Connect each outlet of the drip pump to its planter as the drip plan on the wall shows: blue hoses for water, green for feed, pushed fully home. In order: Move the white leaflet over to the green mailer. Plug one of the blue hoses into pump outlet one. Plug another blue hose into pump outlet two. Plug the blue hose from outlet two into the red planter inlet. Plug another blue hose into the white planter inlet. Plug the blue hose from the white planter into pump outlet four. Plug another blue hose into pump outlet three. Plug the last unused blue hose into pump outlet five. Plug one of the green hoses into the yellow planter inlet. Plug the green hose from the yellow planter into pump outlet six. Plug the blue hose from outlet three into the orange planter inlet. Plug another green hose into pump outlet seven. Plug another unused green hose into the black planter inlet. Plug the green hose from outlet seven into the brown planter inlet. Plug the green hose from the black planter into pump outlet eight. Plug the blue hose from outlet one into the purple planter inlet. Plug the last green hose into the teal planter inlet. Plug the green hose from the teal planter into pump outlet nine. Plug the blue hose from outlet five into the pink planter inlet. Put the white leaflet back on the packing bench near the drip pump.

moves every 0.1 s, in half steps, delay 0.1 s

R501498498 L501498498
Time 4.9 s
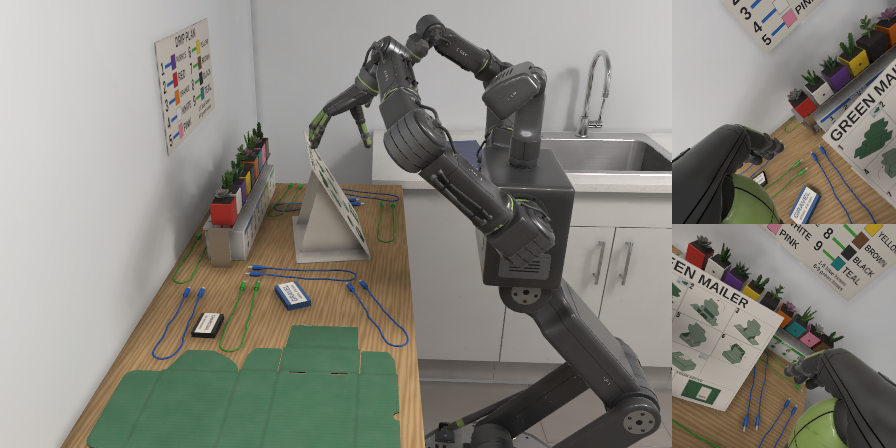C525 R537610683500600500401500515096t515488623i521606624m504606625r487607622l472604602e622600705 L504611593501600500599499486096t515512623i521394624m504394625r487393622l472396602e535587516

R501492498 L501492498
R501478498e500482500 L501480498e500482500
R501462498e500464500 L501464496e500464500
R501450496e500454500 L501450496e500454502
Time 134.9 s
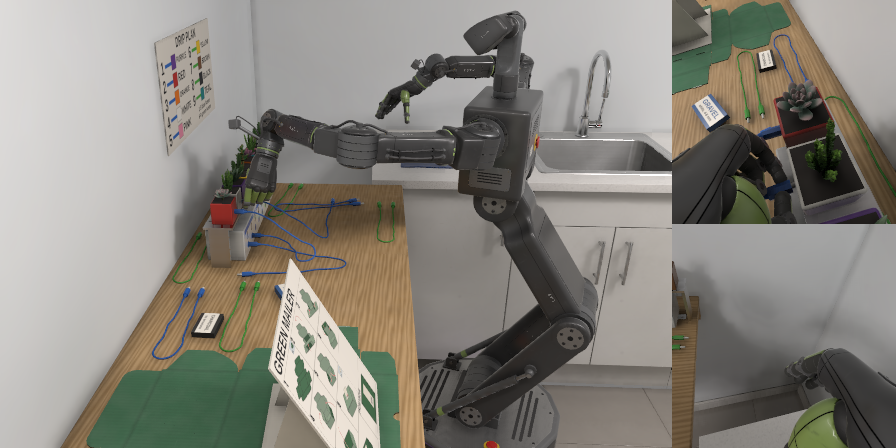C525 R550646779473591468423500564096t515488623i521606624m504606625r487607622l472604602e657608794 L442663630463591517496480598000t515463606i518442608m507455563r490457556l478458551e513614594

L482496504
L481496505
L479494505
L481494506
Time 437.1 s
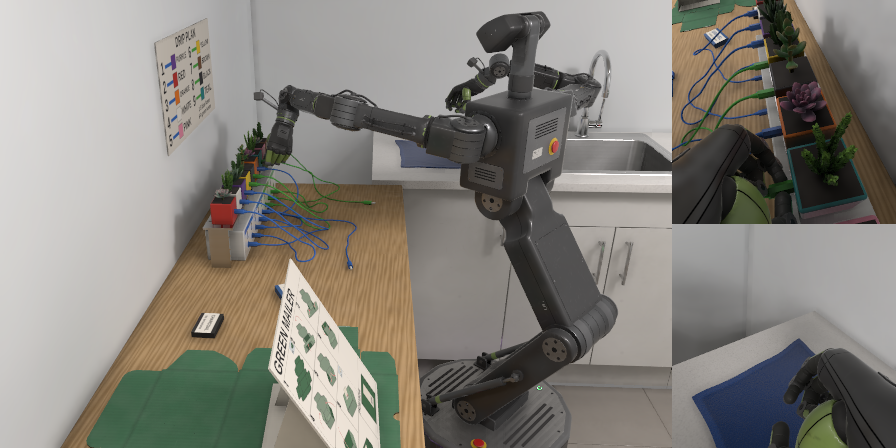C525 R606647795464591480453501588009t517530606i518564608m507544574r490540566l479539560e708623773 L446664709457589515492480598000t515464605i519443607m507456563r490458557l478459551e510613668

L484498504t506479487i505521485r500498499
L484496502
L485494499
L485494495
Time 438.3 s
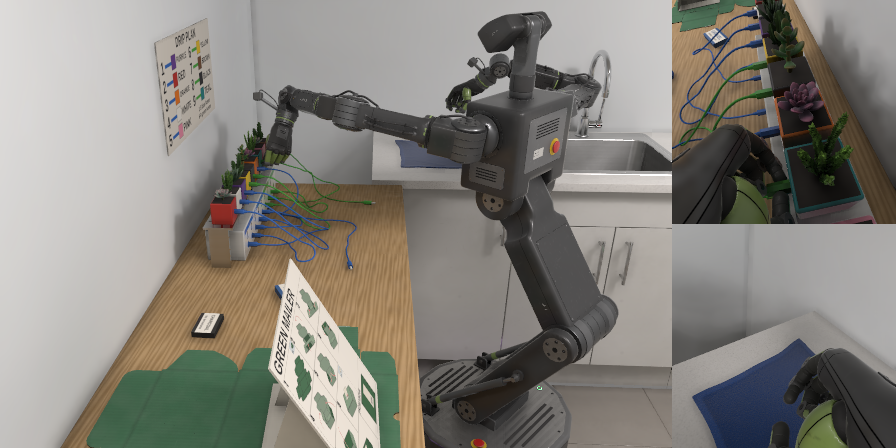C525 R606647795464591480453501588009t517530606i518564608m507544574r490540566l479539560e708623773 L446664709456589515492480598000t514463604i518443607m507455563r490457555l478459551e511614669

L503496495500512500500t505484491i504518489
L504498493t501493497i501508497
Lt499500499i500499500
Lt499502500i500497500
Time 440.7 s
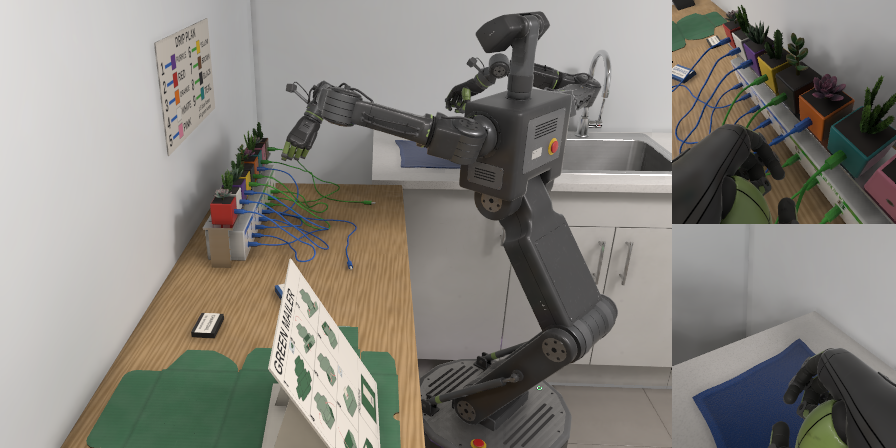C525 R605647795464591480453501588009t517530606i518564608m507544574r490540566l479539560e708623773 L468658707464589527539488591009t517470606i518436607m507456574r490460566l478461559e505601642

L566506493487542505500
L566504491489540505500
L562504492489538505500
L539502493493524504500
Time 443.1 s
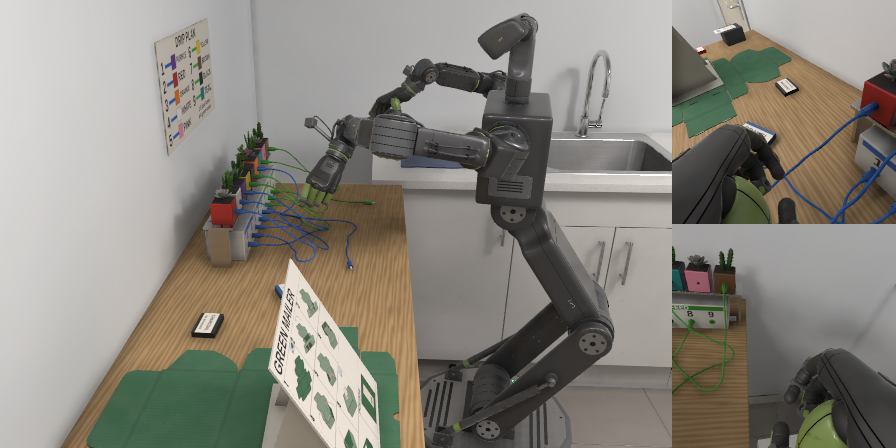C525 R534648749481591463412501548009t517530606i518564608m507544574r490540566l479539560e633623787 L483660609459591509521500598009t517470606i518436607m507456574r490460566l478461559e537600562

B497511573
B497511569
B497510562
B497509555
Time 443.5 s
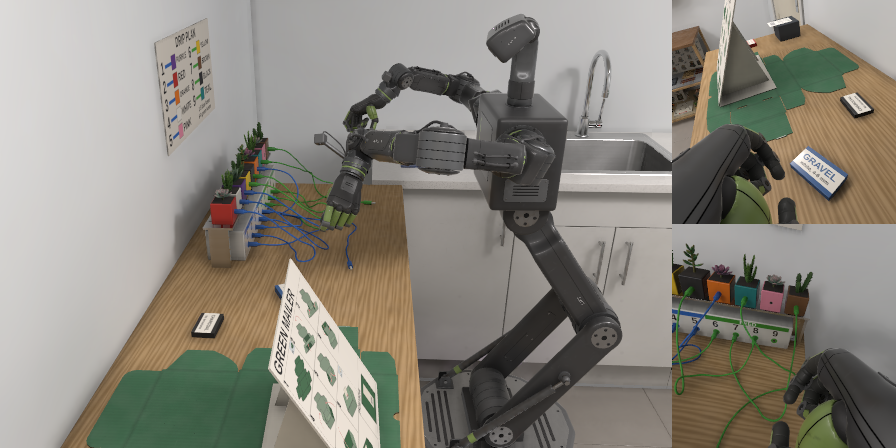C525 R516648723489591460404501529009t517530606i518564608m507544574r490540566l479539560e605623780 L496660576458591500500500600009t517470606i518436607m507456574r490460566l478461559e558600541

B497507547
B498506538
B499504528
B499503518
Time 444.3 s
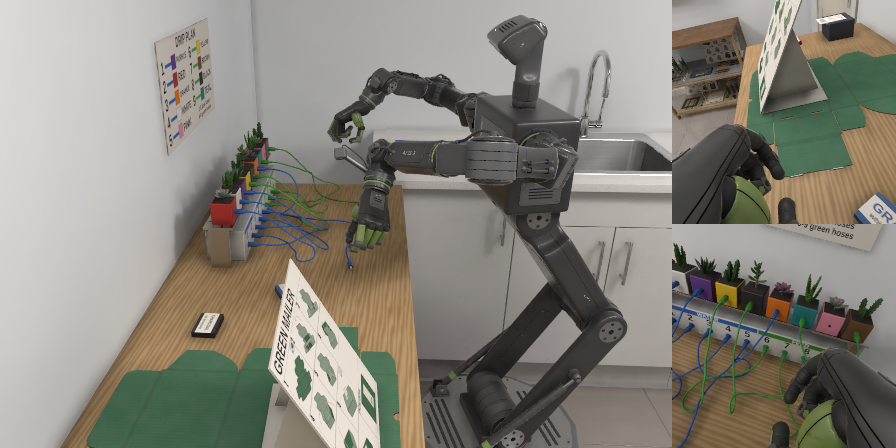C525 R508648705494591459401501516009t517530606i518564608m507544574r490540566l479539560e588623774 L507660557458591494487500599009t517470606i518436607m507456574r490460566l478461559e573600530

hold
hold
R508520500500480500500 L519472504500520500500
R515542503500458500500 L536446512500542500500
R520550506500452500500 L542434515500550500500
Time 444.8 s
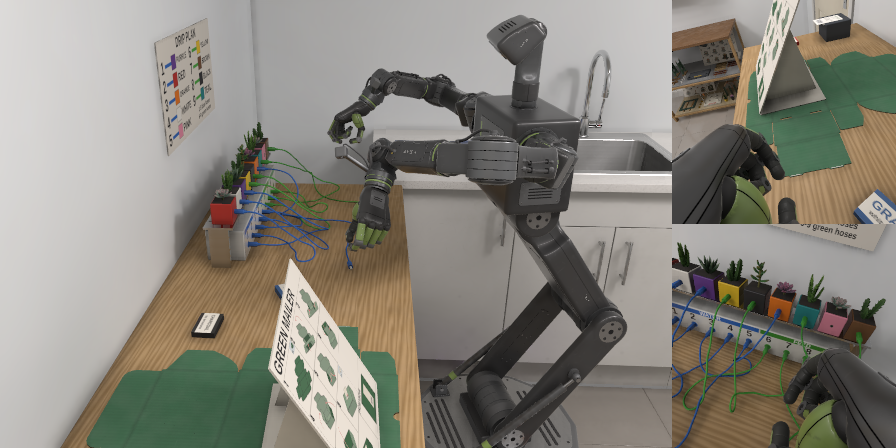C525 R509651706499591459400502505009t517530606i518564608m507544574r490540566l479539560e592622775 L509656558458591499497500600009t517470606i518436607m507456574r490460566l478461559e579599526

R518548506499452502500 L542434513500550500500
R515548505499452502500 L538436514500548500500
R513550503500452500500 L536438514500548500500e571498469
R513550501500452500500 L536436514500550500500e573502471
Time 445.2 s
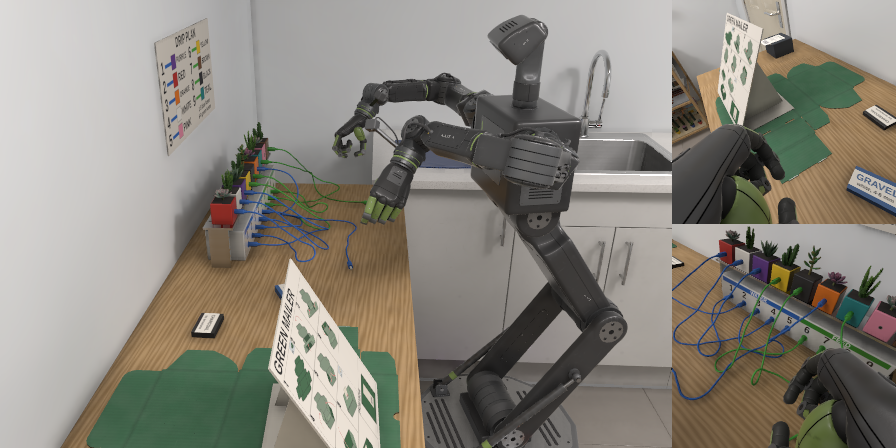C525 R514662707514591460405501469009t517530606i518564608m507544574r490540566l479539560e593623775 L518642562460591514534500594009t517470606i518436607m507456574r490460566l478461559e595598518

R517550502500450502500 L538436514500550500500
R517550504500450502500 L539436516500550500500
R519550502500452500500 L539436516500550500500
R517550502500452500500 L536436514502550500500
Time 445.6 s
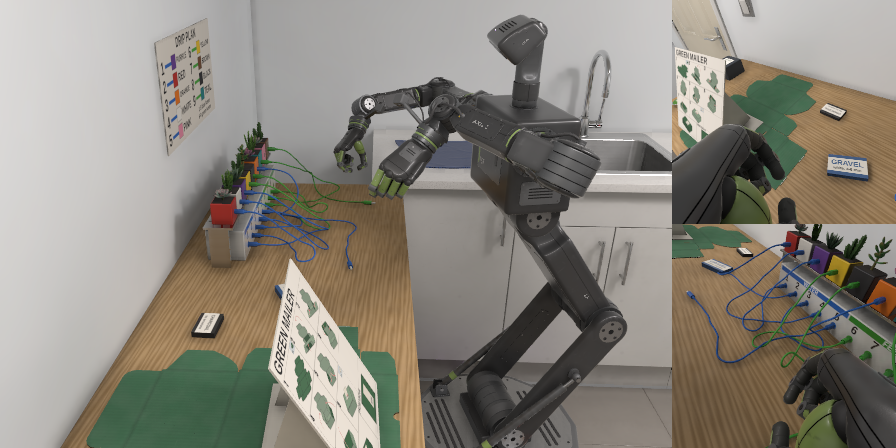C525 R517674708528590468422501437009t517530606i518564608m507544574r490540566l479539560e587627773 L526628566468591528566500575009t517470606i518436607m507456574r490460566l478461559e608601513

R517550502502450501500 L536436514501548498500
R517550502502450501500 L537436516500548500500
R515546503500454500500 L534440515500546500500
R511528502500472500500 L523462509500530500500
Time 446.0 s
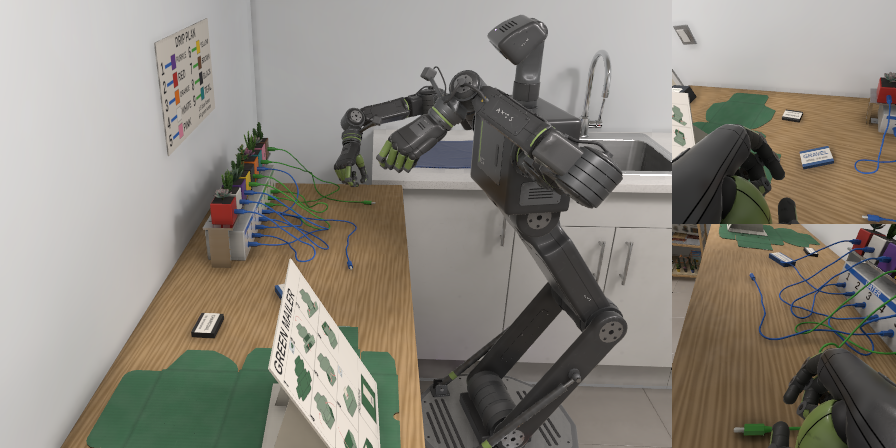C525 R521685709538590480450502413009t517530606i518564608m507544574r490540566l479539560e579634770 L534615570480591538588500547009t517470606i518436607m507456574r490460566l478461559e614603512

R506508501
hold
R502498500
hold
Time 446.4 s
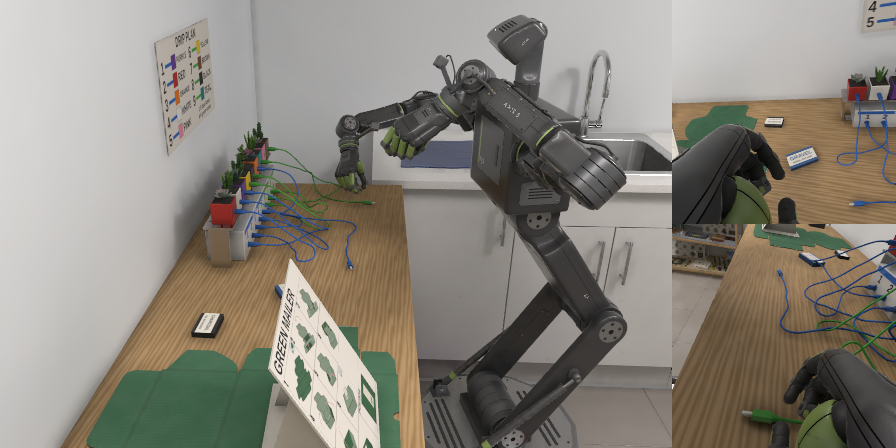C525 R522688709539590483458502409009t517530606i518564608m507544574r490540566l479539560e579635769 L536612571484591539592500539009t517470606i518436607m507456574r490460566l478461559e614603512

hold
hold
R501496498 L501500498
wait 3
R516518490500504500500
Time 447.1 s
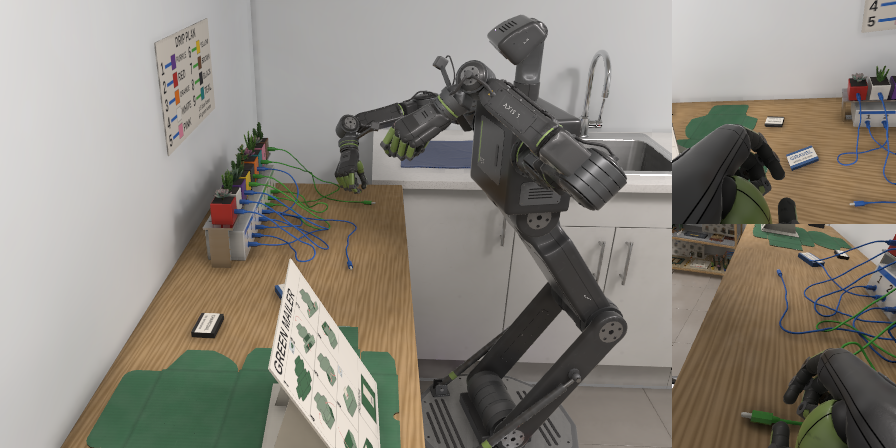C525 R522687709539590483458502409009t517530606i518564608m507544574r490540566l479539560e578635769 L536612570484591539592500539009t517470606i518436607m507456574r490460566l478461559e614603511

R530538481500506500500
R527540485
R513530495500502502500
R505524497
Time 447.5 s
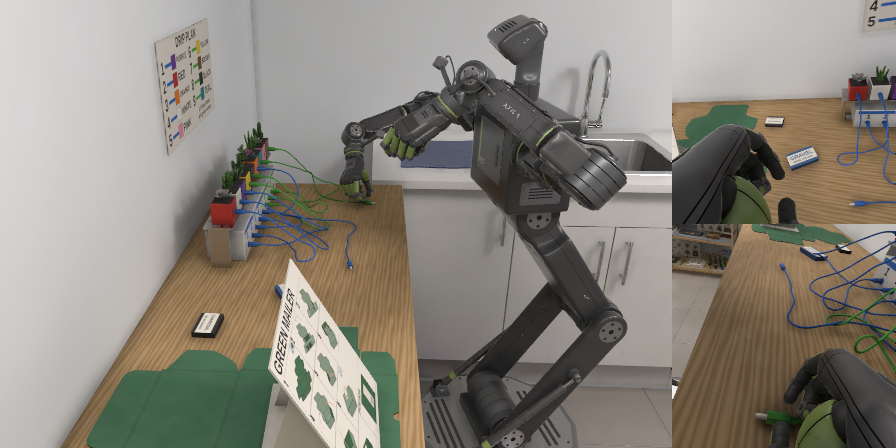C525 R526695706539590482455502411009t517530606i518564608m507544574r490540566l479539560e581635770 L536612570484591539592500539009t517470606i518436607m507456574r490460566l478461559e614603511

R501522498
R502514500
hold
R502506501
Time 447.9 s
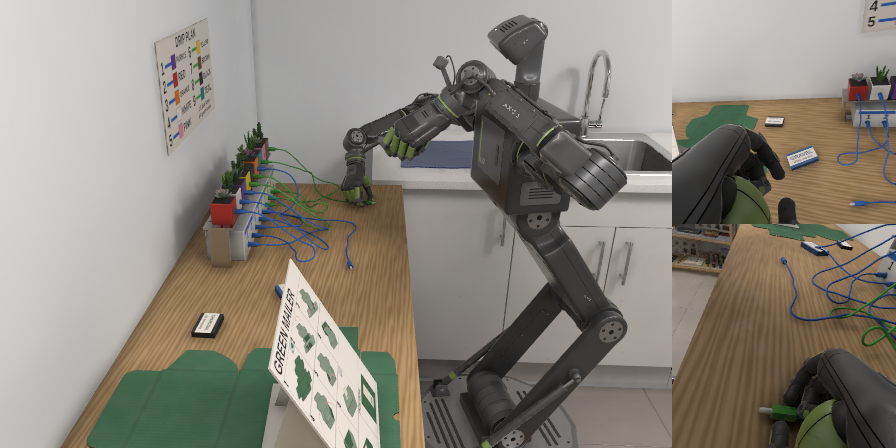C525 R527698706538591482455501411009t518530606i518564607m507544574r490540566l479539560e581636770 L536612570484591539592500539009t517470606i518436607m507456574r490460566l478461559e614603511

Rt499500501
hold
Rt499505501i500496501
hold
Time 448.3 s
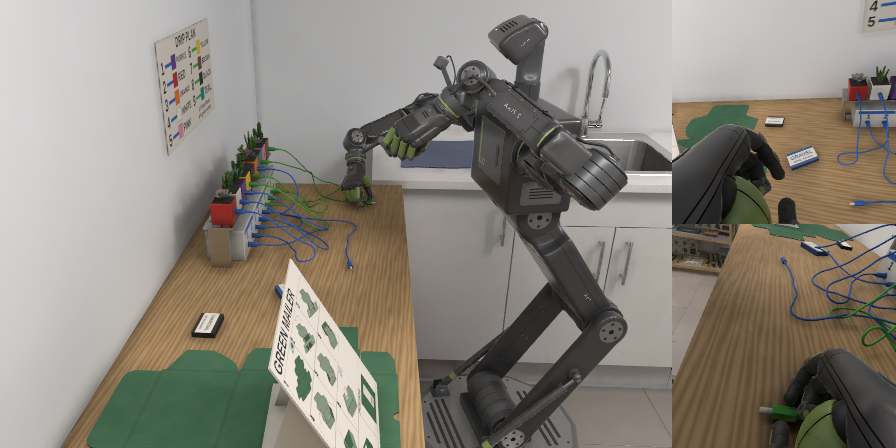C525 R527698706538591482455502411009t518530606i518564607m507544574r490540566l479539560e581636770 L536612570484591539592500539009t517470606i518436607m507456574r490460566l478461559e614603511

Ri500496500
Ri500495500
hold
Rt499499500i500499500
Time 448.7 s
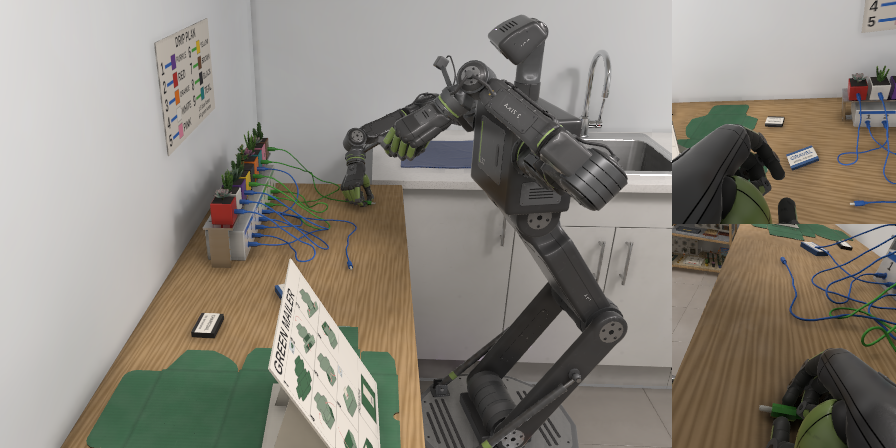C525 R527698706538591482455502411003t518534606i518559608m507544574r490540566l479539560e581636770 L536612570484591539592500539009t517470606i518436607m507456574r490460566l478461559e614603511

Rt500503498i501496498m500500498r500500498l500501498
Rt500507496i501492496m500500497r500500497l501500497
R502504501t500510495i502490495m500500497l501500497
R502492501t500510496m500500497r500500497l501501497
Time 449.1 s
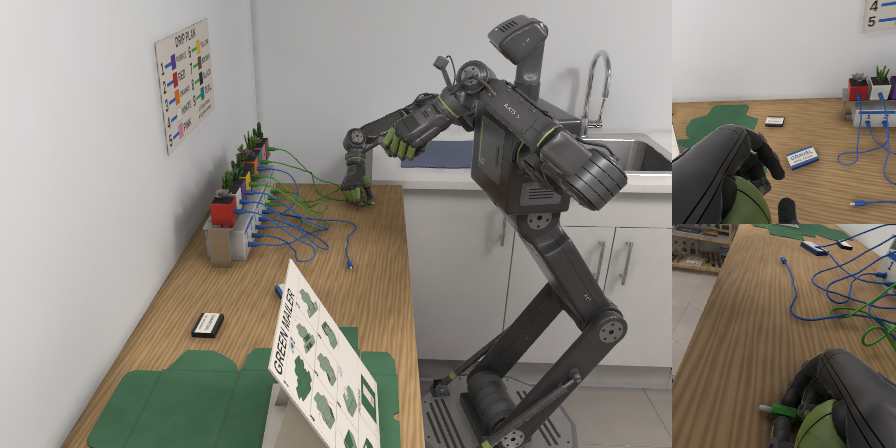C525 R527698706538591482455502411001t519534605i519557606m507544572r490540563l479539558e581636770 L536612570484591539592500539009t517470606i518436607m507456574r490460566l478461559e614603511

R502476500m500500497r500500497l501500497
R501460496500504500500t500508496i501493497m500500497l500500498
R504452489500512500500t500505498i500496499m500500497r500500497l500500498
R507434478500528500500t500504498m500500497l500500498
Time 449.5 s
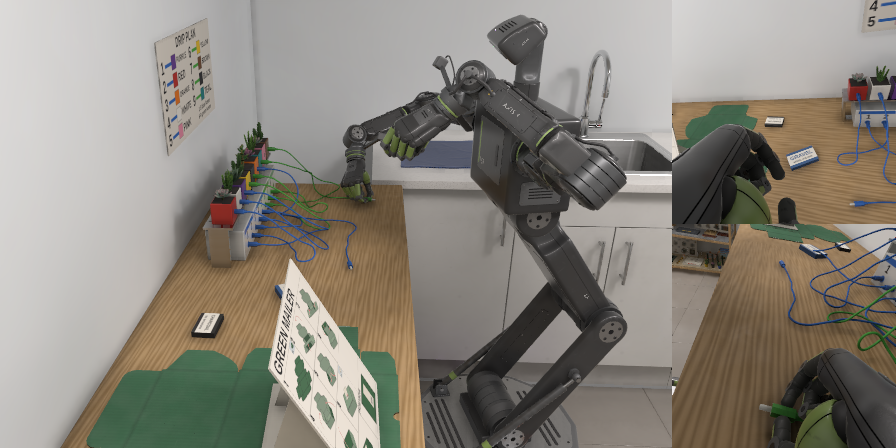C525 R526692705538591482453502412001t518535606i519557607m507544568r491540560l479539554e582634771 L536612570484591539592500539009t517470606i518436607m507456574r490460566l478461559e614603511

R507416468500544500500m500500497r499501497l500501498
R507412459498552500500m500500497l500501498
R505418458498552499500t500505497i501495497
R497430462500552498500t500506497i501494497m500501498r500501499l500501499
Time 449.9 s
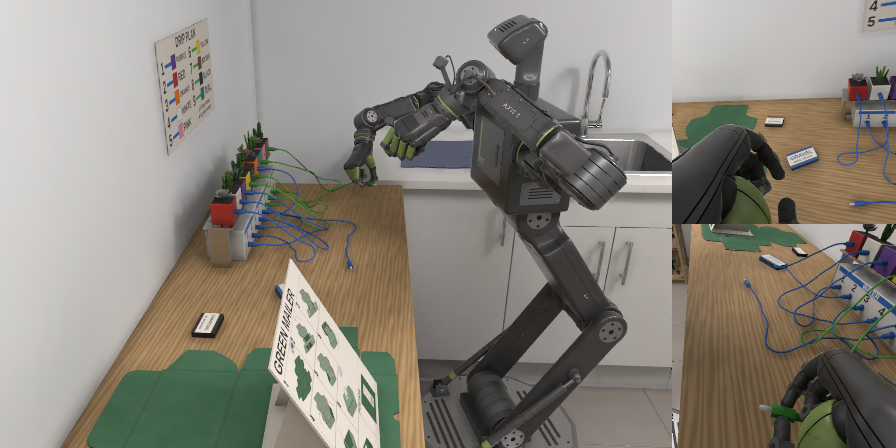C525 R527676697529591470427501432002t518534606i518557607m507544564r490541557l479540552e590626774 L536612570484591539592500539009t517470606i518436607m507456574r490460566l478461559e614603511

R489444461500552500500t500508496i501493496
R483458463498552500500t501509496i502492496r500501499l500501499
R477466462498552499500t501510495i502491495r500501499
R475468463500554498500e449514485
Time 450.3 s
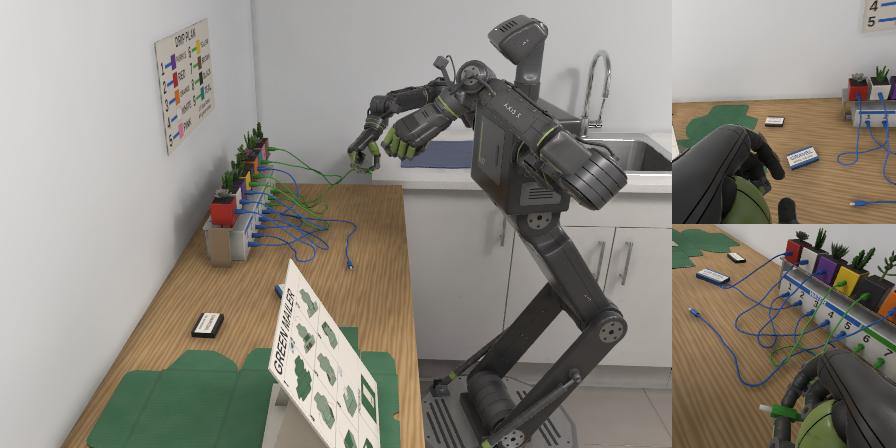C525 R523664689515591461406501465002t518535606i519557607m507545563r490542556l478542551e587626773 L536612570484591539592500539009t517470606i518436607m507456574r490460566l478461559e614603511

R473470463500554500500t501511495i501490495r500501500e437518478
R473470465500552500500
R474474469500554500500
R473474480500554500500 L502498501
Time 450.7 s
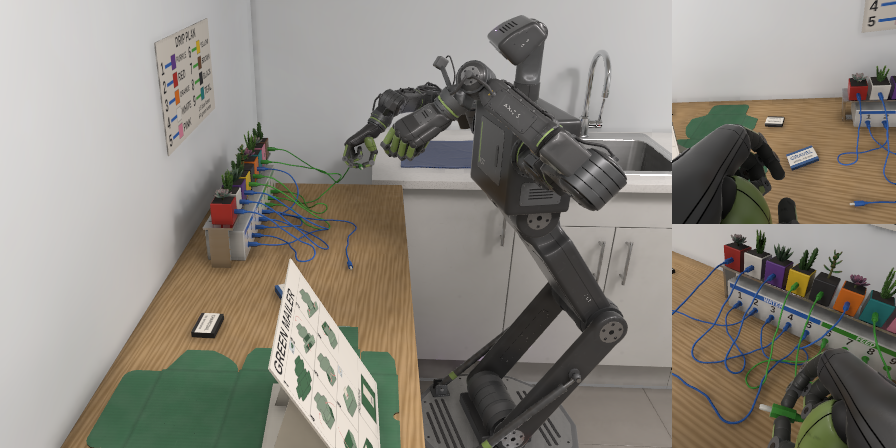C525 R516658681500591459400501504001t518535606i519557607m507545563r490543556l478542551e572630767 L536612570484591539592500539009t517470606i518436607m507456574r490460566l478461559e614604512

R472478492500554500500
R471486507500552500500
R470492521500552500500
R469496534500552500500t501509496i502492496
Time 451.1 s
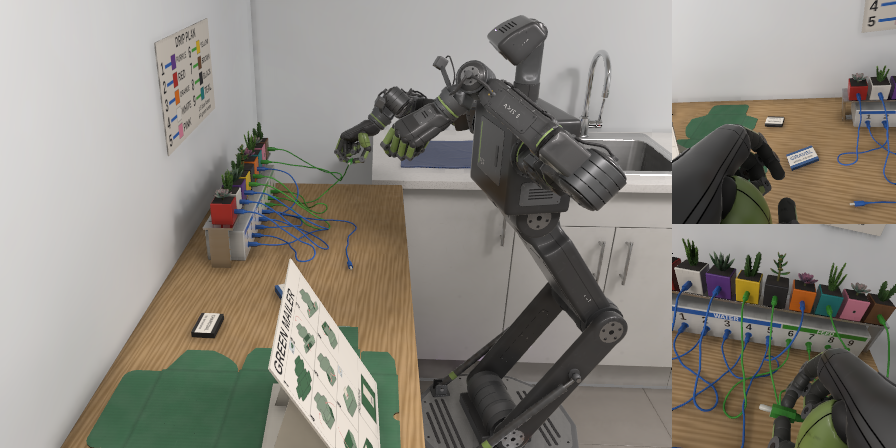C525 R509654680483591462409500542001t518535606i519557607m507545563r490543556l478542551e559632758 L536612570484591539592500539009t517470606i518436607m507456574r490460566l478461559e614604512

R469498542500552500500t501510495i502491495
R468504555502552500500i502492496
R468510567502552500500i501490495
R472520582500550500500t500507497i500493497
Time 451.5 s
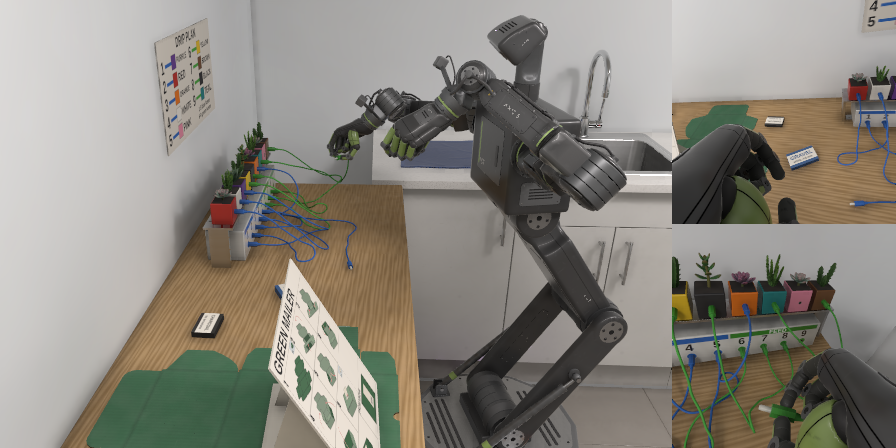C525 R501654691469591472433500574001t518535606i520557607m507545563r490543556l478542551e556633755 L536612570484591539592500539009t517470606i518436607m507456574r490460566l478461559e614604512

R477526594500546500500t500506497i500495497e525498521
R480528599500542500500t501505498i501496498
R483526594500536500500
R489516558502522500500i501495498
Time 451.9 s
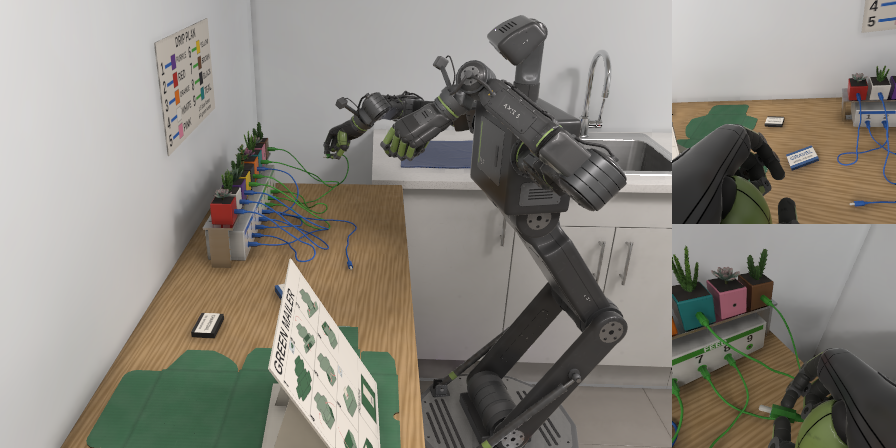C525 R496660712462591484461500592002t518534607i519557607m507545563r490543556l478542551e562634760 L536612570484591539592500539009t517470606i518436607m507456574r490460566l478461559e614604512

R496504519
hold
Rt500505497
hold
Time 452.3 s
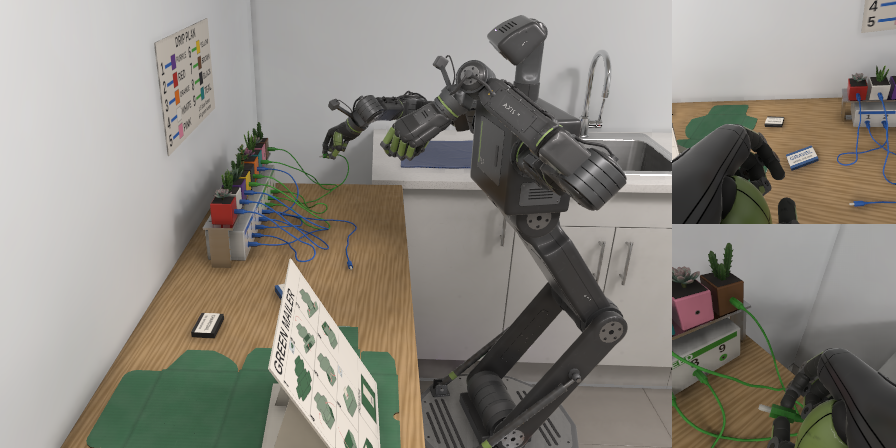C525 R494662717461591487467499594002t518534607i519557608m507545563r490543556l478542551e563634761 L536612570484591539592500539009t517470606i518436607m507456574r490460566l478461559e614604512

hold
hold
hold
hold
R520468473500482500500
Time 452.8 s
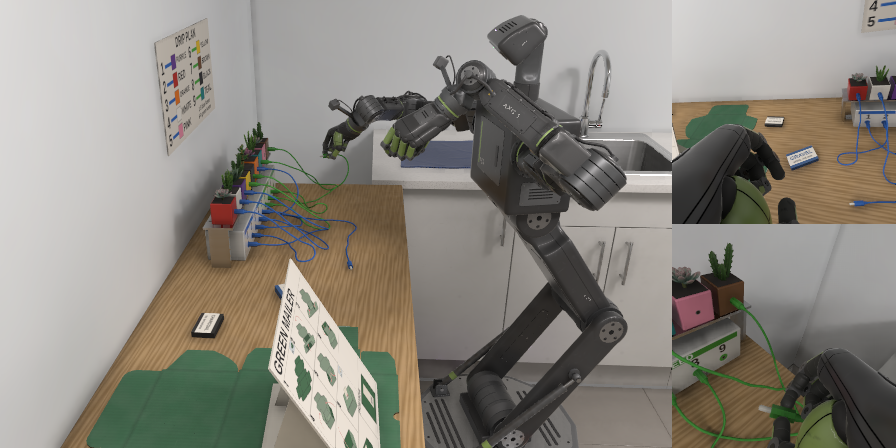C525 R494662717461591487467499594002t518534606i519557608m507545563r490543556l478542551e563634761 L536612571484591539592500539009t517470606i518436607m507456574r490460566l478461559e614604512

R538440444500464500500
R546430432500456500500
R543430430500454500500t501506497i501494497 L504498499
R541432429500454500500t501508496i501493496e483472490
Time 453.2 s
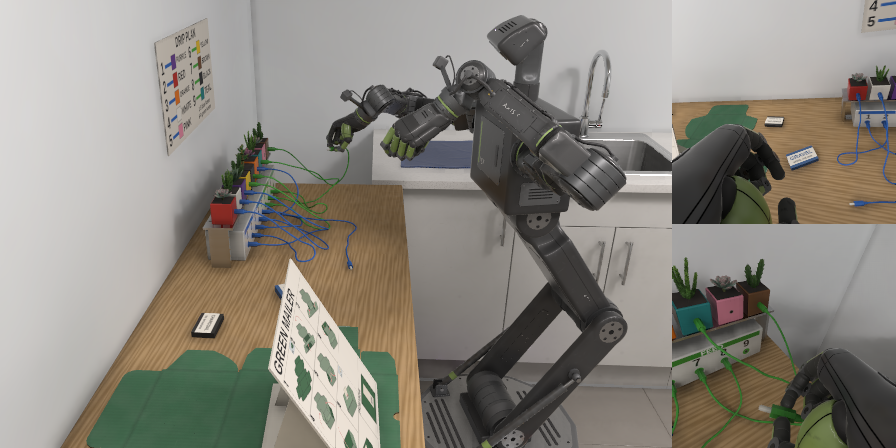C525 R502650705465591477444499583002t518534606i519557608m507545563r490543556l478542551e561630760 L536612570484591539592500539009t517470606i518436607m507456574r490460566l478461559e614604512

R541436427500454500500t501509496i502492496e481468488
R537442420500454500500t501510495i502491495e473464482
R531450413500456500500t501511495e467466473 Le498502500
R526462408500456498500i501490494
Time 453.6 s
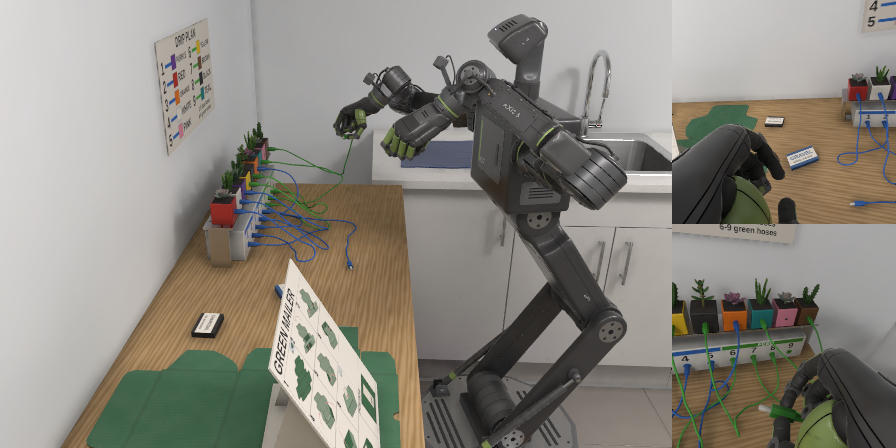C525 R509637687475591467419499559002t518534606i520556607m507545563r490543556l478542551e555622756 L536612570484591539592500539009t517470606i518436607m507456574r490460566l478461559e614604511

R520472401498458499500t501509495i501492495
R511484399498462500500t501510495i501491495
R501496399500466500500t500507497i501494497
R480518412500480500500t500506497i501495497
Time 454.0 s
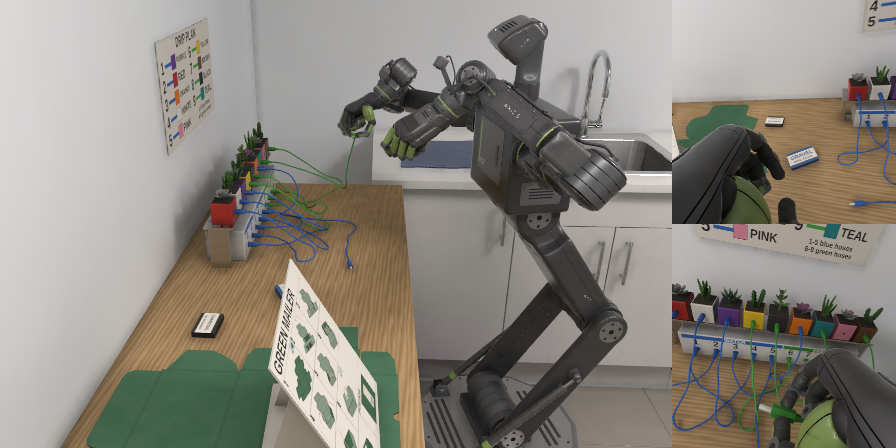C525 R513632665487591461405500533001t518534606i519556607m507545563r490543556l478542551e544621743 L536612570484591539592500539009t517470606i518436607m507456574r490460566l478461559e614604511

R458540434498498500500t500507497i501494497
R438556463498514500500t501508496i502492496
R433560487499524502500t501509495i502491495e485528473
R457540500499520502500t502510495e495514487 Le502496501
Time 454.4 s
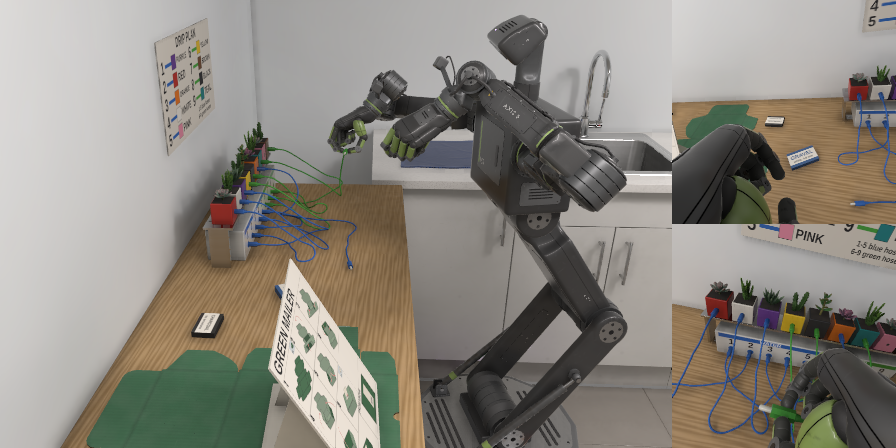C525 R502642652487591461406501533001t518534606i519557607m507545563r490543556l478542551e538626733 L536612570484591539592500539009t517470606i518436607m507456574r490460566l478461559e614604512

R487514505t501511494i501490494
hold
Rt501508496i501493496
Rt501504498i501496498
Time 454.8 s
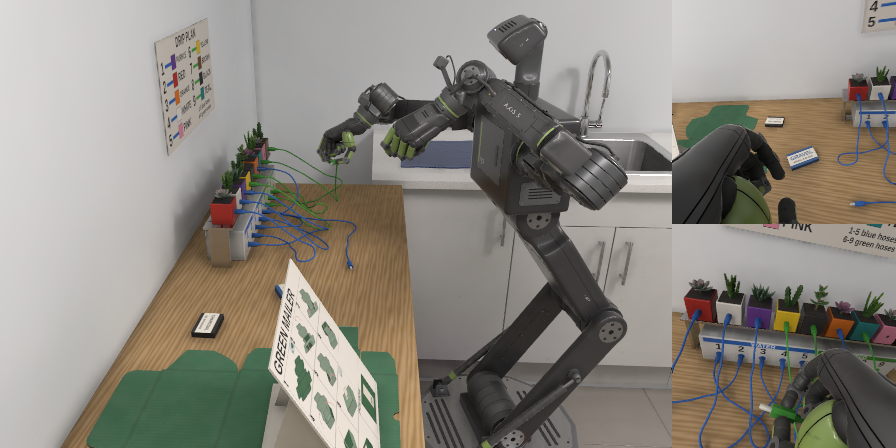C525 R499646652484591462408500539001t518534606i519556607m507545563r490543556l478542551e538627733 L536612570484591539592500539009t517470606i518436607m507456574r490460566l478461559e615603512

R500498502
R499498502t500505498
hold
R501498504
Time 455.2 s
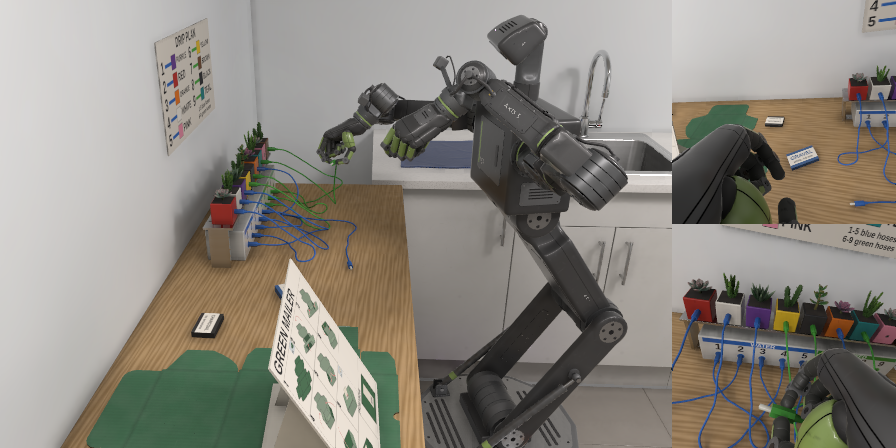C525 R498646652484591462408500539002t518534606i519557607m507545563r490543556l478542551e538627733 L536612570484591539592500539009t517470606i518436607m507456574r490460566l478461559e615603512

hold
hold
hold
hold
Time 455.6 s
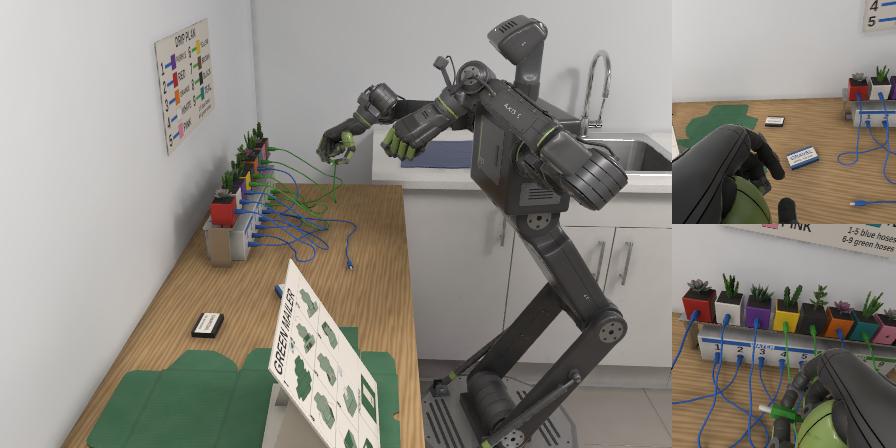C525 R498646652483591462408500539002t518534607i519557607m507545563r490543556l478542551e538627733 L536612570484591539592500539009t517470606i518436607m507456574r490460566l478461559e615603512

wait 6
R525530521500480500500
R550562540500460500500
R561574552500454500500t501506497i501494497
R559572552500454500500t501507497i501493496
